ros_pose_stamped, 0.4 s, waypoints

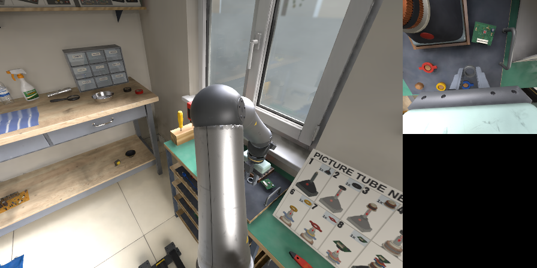R 295 -388 78, 0 0 -100, -100 0 0, 28. Camera 3 97 682, 65 -50 -57, -61 -80 0
pose: {position: {x: 0.2954, y: -0.3879, z: 0.0779}, orientation: {x: 0.708, y: -0.707, z: 0.000, w: 0.000}}
gripper: {position: 0.0285}

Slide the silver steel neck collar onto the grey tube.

pose: {position: {x: 0.3305, y: -0.4493, z: 0.2091}, orientation: {x: 0.708, y: -0.706, z: -0.001, w: 0.000}}
gripper: {position: 0.0156}
